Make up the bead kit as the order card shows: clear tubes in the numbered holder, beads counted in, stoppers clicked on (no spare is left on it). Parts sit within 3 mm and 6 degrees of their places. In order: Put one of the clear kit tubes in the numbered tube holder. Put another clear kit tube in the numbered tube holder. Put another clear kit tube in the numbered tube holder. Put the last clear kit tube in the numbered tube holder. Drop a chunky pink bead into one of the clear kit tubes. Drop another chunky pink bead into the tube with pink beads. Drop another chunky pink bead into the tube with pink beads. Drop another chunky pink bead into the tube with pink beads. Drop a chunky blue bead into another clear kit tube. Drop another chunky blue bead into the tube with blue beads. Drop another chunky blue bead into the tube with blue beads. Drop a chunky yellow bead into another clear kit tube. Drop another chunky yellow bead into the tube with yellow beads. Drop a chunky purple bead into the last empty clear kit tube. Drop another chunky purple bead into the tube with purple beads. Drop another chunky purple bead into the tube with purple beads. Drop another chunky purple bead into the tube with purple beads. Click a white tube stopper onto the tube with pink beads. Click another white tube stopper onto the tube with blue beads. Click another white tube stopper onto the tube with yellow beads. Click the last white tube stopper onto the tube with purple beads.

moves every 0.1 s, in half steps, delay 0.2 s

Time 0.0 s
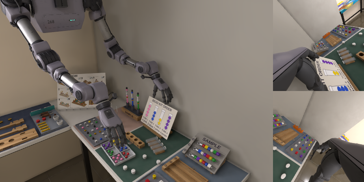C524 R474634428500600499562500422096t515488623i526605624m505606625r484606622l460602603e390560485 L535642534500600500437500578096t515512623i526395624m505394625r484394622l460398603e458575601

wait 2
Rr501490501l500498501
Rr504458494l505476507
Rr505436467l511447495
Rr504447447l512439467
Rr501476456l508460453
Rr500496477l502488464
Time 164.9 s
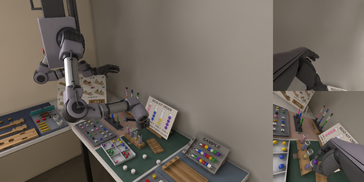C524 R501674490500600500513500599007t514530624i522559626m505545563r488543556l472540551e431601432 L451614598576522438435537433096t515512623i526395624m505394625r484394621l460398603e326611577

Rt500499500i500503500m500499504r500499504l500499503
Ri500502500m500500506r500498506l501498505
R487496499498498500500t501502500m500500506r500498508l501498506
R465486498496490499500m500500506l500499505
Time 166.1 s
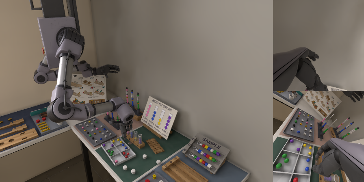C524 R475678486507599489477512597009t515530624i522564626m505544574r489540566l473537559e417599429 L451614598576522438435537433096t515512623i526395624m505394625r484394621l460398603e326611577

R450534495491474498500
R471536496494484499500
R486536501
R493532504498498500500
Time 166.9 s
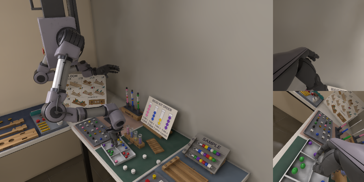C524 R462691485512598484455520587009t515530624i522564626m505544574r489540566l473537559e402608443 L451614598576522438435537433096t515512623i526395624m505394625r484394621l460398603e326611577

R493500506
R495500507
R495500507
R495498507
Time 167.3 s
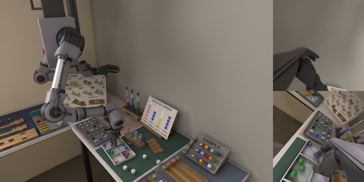C524 R461692486512598484455520587009t515530624i522564626m505544574r489540566l473537559e401609445 L451614598576522438435537433096t515512623i526395624m505394625r484394621l460398603e326611577

R495492503
R498478500
R500476500502502502500
R498488502505504503500
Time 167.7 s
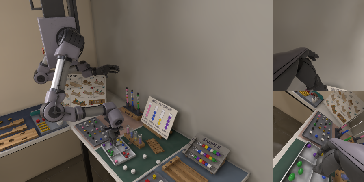C524 R460690487513598484456520587009t515530624i522564626m505544574r489540566l473537559e399609446 L451614598576522438435537433096t515512623i526395624m505394625r484394621l460398603e326611577

R495500505507508505500
R492506510512512508500
R490508512514514509500
R490506512514516509500
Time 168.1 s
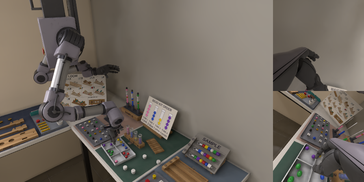C524 R459688488509599488459515590009t515530624i522564626m505544574r489540566l473537559e400607442 L451614598576522438435537434096t515512623i526395624m505394625r484394621l460398603e326611577

R490506510514514509500
R492506508512512508500
R495504505507508505500
hold
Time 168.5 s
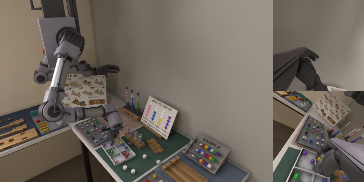C524 R457690491502600497468503595009t515530624i522564626m505544574r489540566l473537559e402605439 L451614598576522438435537433096t515512623i526395624m505394625r484394621l460398603e326611577

hold
hold
R498500500502494500500
R498504502502488500500
R500514502500486500500
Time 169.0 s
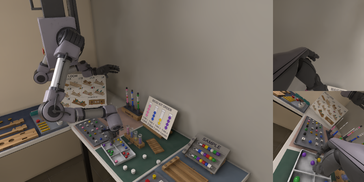C524 R456690492500600499470501596009t515530624i522564626m505544574r489540566l473537559e402605438 L451614598576522438435537433096t515512623i526395624m505394625r484394621l460398603e326611577

R500522502500490500500
R500520502
R498516500
hold
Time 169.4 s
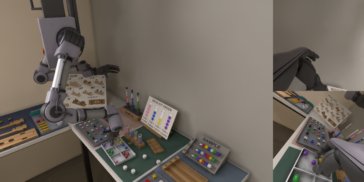C524 R456693492500600500463500593009t515530624i522564626m505544574r489540566l473537559e403607441 L451614598576522438435537433096t515512623i526395624m505394625r484394621l460398603e326611577

hold
hold
hold
R500500500t500504500i500495500
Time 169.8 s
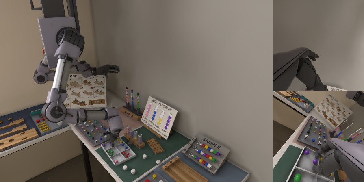C524 R456695492500600500462500593009t515530624i522564626m505544574r489540566l473537559e403608443 L451614598576522438435537433096t515512623i526395624m505394625r484394621l460398603e326611577

Rt500505500i499494500
Rt500505500i499494500
Ri500497500
Rt501504499i500494498r500500499
Rt501508497i499490496m500500497r500500497l500500498
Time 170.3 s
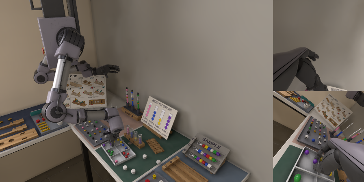C524 R456695492500600500462500593004t515533625i522560627m505544574r489540566l473537559e403608443 L451614598576522438435537433096t515512623i526395624m505394625r484394621l460398603e326611577

R502488500t501509497
R506466499t501511497i499490497m500500497r500500497l500500497
R524450497t502511497m500500497r500500497
R554444496m500500497l500500498
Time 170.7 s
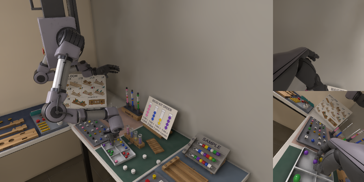C524 R456693492500600500462500593003t514533624i521558626m505544571r489540563l473537557e403608442 L451614598576522438435537433096t515512623i526395624m505394625r484394621l460398603e326611577

R585442496m500500497r500500497l500500498
R602446496
R609452494i499490496m500500497r500501497l500501498
R611462494
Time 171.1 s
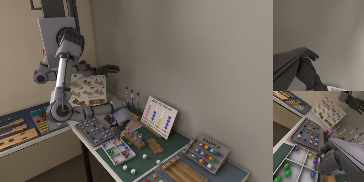C524 R469681492501600500462500593002t514534624i521558626m505544568r489540560l473537555e413604435 L451614598576522438435537433096t515512623i526395624m505394625r484394621l460398603e326611577

R605474493
R591490496m500501497r500501498l500501498
R569502497
R545506498
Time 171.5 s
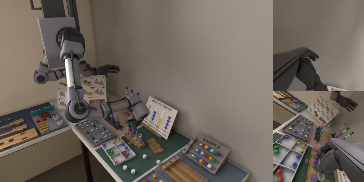C524 R492674490500600500462500593002t514534624i521558626m505544565r488541558l473538553e432604435 L452614598576522438435537433096t515512623i526395624m505394625r484394621l460398603e326611577

R524504499
Rt504510498r500501499l500501499
hold
hold
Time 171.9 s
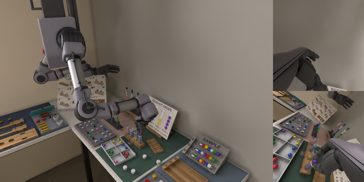C524 R501674490500600500462500593003t514534624i521558626m505545563r488542556l473539552e440607441 L451614598576522438435537433096t515512623i526395624m505394625r484394621l460398603e326611577

hold
Rt501508498i499493498
Rt501503499i500498499
Rt500499500i500501500
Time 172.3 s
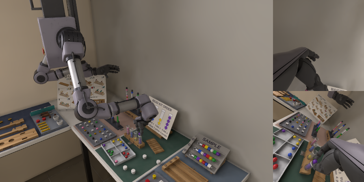C524 R501674490500600500462500593003t515533625i521558626m505545563r488543555l472540551e440607442 L451614598576522438435537433096t515512623i526395624m505394625r484394621l460398603e326611577

hold
Rt500499500
Rt500499500i500501500
Rt500497500i500503500
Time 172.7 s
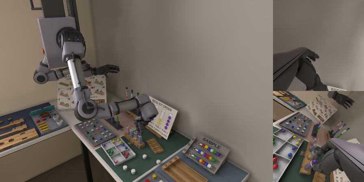C524 R501674490500600500462500593006t515532625i522560626m505545563r488543555l472540551e440607442 L451614598576522438435537433096t515512623i526395624m505394625r484394621l460398603e326611577

Rt501494500i501507500m500499503r500499503l500499503
Rt501492500i501508500m500499507r500497506l501498505
Rt500495499m500498507r500498507l501498506
Rm500499507r500498506l500499505
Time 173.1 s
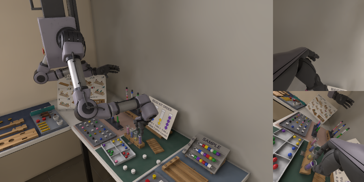C524 R501674490500600500462500593012t515528625i522564626m505544564r488542557l472539552e440607442 L451614598576522438435537433096t515512623i526395624m505394625r484394621l460398603e326611577

Rm500500505r500500505l500500504
hold
Rm500501502r500500502
R499498496
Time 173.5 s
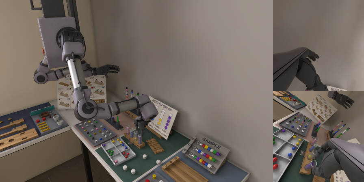C524 R501674490500600500462500593017t515524624i522569626m505543573r489540564l473538558e440607442 L451614598576522438435537433096t515512623i526395624m505394625r484394621l460398603e326611577

R494490483
R488482464
R486488436500508500500
R488502419500518502500
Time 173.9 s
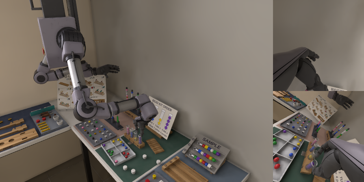C524 R500673489500600500462500593017t515524624i522569626m505544574r489540566l473538559e440605439 L451614598576522438435537433096t515512623i526395624m505394625r484394621l460398603e326611577

R505518427500530502500
R524530443500542500500
R533534456500546500500
R532536458500546500500
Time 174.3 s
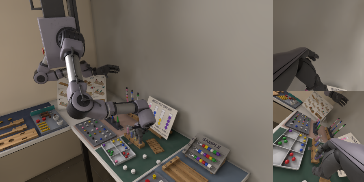C524 R500674473500600500479500598017t515524624i522569626m505544574r489540566l473538559e440592426 L451614598575522438435537434096t515512623i526395624m505394625r484394621l460398603e326611577

R527544465500538498500
R520552477500526498500
R510546490500514500500
R505534497
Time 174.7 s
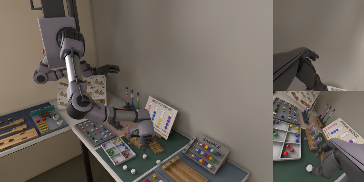C524 R506683465500600500509500600017t515524624i522569626m505544574r489540566l473538559e440593426 L451614598576522438435537433096t515512623i526395624m505394625r484394621l460398603e326611577

R502516498
R500504500
hold
hold
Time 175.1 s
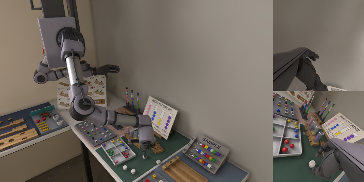C524 R507689464499600500513500599017t515524624i522569626m505544574r489540566l473538559e440598431 L451614598576522438435537433096t515512623i526395624m505394625r484394621l460398603e326611577

R498508500
R498516500
R500522502
R500522502
R500518500
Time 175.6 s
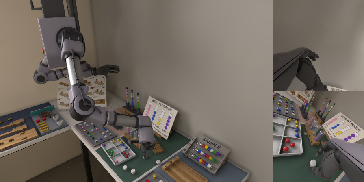C524 R507691464499600500513500599017t515524624i522569626m505544574r489540566l473538559e440599432 L451614598576522438435537433096t515512623i526395624m505394625r484394621l460398603e326611577

R500512500
R500506500
hold
hold
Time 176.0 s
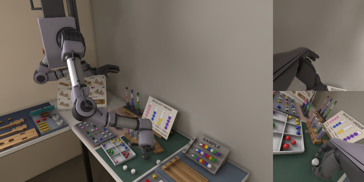C524 R507695464499600500513500599017t515524624i522569626m505544574r489540566l473538559e440602435 L451614598576522438435537433096t515512623i526395624m505394625r484394621l460398603e326611577

hold
Rt500503500i499495499
Rt500504500i499493499
hold
Rt500504500i500496500
Ri500497500
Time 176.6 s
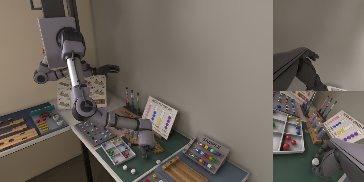C524 R507695464499600500513500599013t515526624i522565625m505544574r489540566l473538559e440602436 L451614598576522438435537433096t515512623i526395624m505394625r484394621l460398603e326611577

Rt500499500i500498500
Rt501512497i499488496m500500499r500500499l500500499
Rt503526491i498476489m500500497r500500497l500500497
Rt504536484i497468482
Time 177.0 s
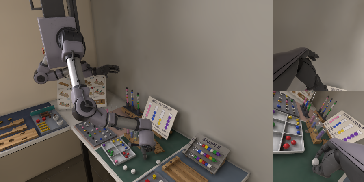C524 R507695464499600500513500599010t515528624i522562626m505544574r489540566l473538559e440602436 L451614598576522438435537433096t515512623i526395624m505394625r484394621l460398603e326611577

Rm500500497r500500497
R500486500t508535484i497467481m500500497r500500497l500500498
R500462500500502498500t511533485m500500497l500500498
R492440510i497466481m500500497r500500497l500500498
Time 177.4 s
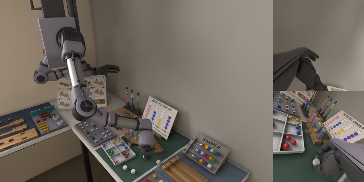C524 R507695464499600500513500599004t509532623i522559625m505544571r489540563l473538556e440602436 L451614598576522438435537433096t515512623i526395624m505394625r484394621l460398603e326611577

R476426530500498500500t513533485m500500497r500501497l500501498
R453430557
R432448582t514534485m500500497r500501498l500501498
R421466597502498502500
